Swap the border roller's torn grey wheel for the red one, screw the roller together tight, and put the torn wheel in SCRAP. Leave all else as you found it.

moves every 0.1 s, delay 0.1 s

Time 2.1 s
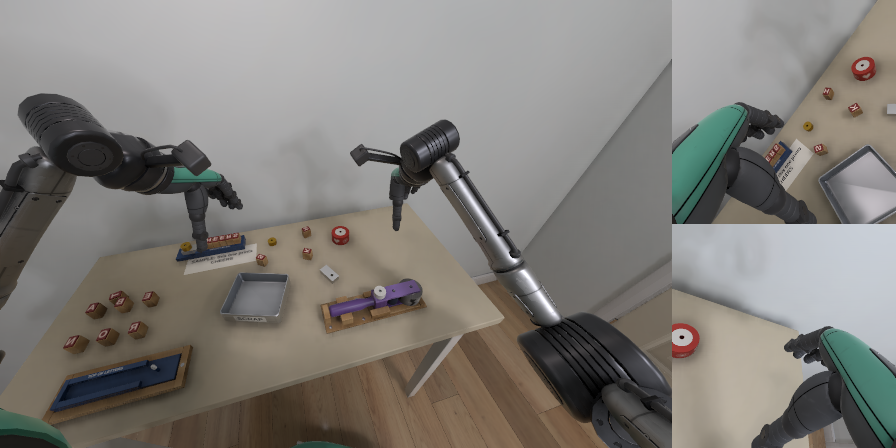C541 R532576353499600501515500599096t515488623i521606624m504606625r487607622l472604602e570574270 L444563325501600500484500401096t515512623i521394624m504394625r488393622l472396602e385566260

hold
hold
hold
hold
hold
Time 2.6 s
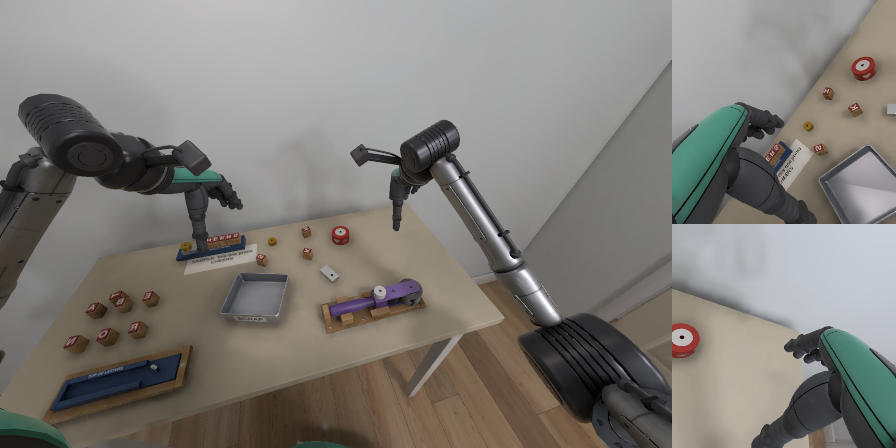C541 R532577353499600500515500599096t515488623i521606624m504606625r487607622l472604602e571574270 L444563325501600500484500401096t515512623i521394624m504394625r488393622l472396602e386566260

hold
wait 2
Li501500500r500513502l500503502
Li502500500m501500500r500546492l502524507
Li502500500m502500500r502561468l506556494
Lr503548450l507560465
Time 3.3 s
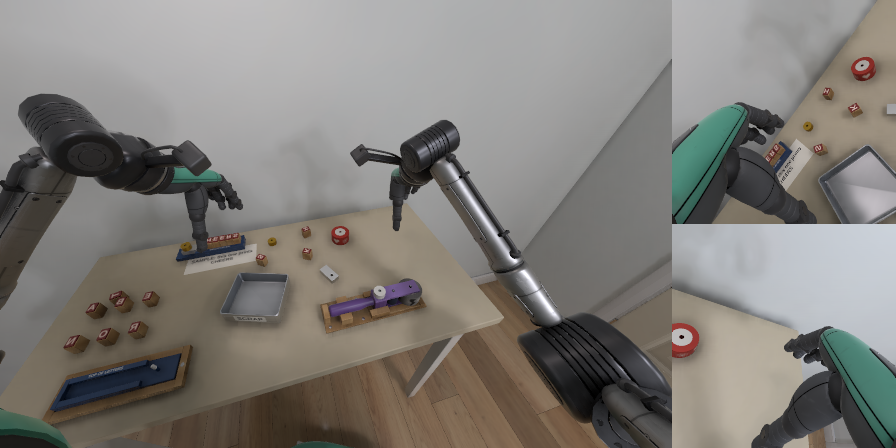C541 R532577353499600500515500599096t515488623i521606624m504606625r487607622l472604602e571574270 L444563325501600500484500401096t515512623i522395624m504394625r487413623l472403606e386566260

Lr502520455l504537454
Lr501504476l501509465
Lr500500492
Lr500500498
Lr500500499l501500498
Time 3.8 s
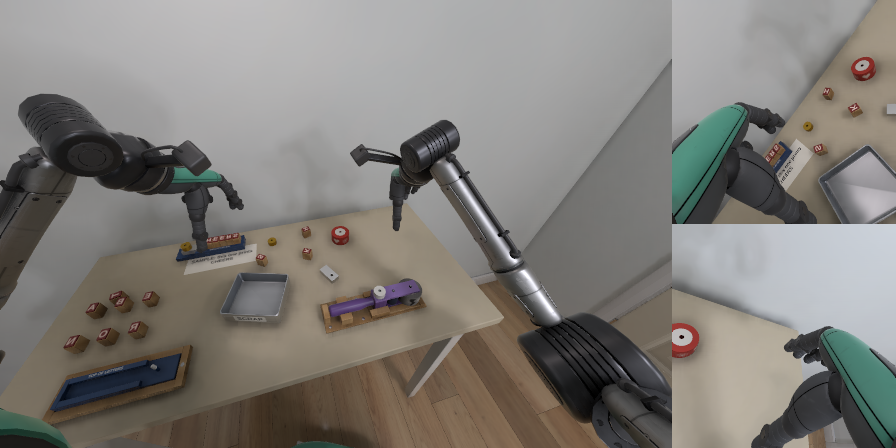C541 R532577353499600500515500599096t515488623i521606624m504606625r487607622l472604602e571574270 L444563325501600500484500401096t515512623i523394624m506394625r490460567l478462561e386566260

Ri501500500r500487501l500497502
Ri502500500m501500500r500460494l502476507
Ri502500500m502500500r502439468l506444494 Ll500499500
Rm502500500r503450451l507440465
Rr502476457l504463454
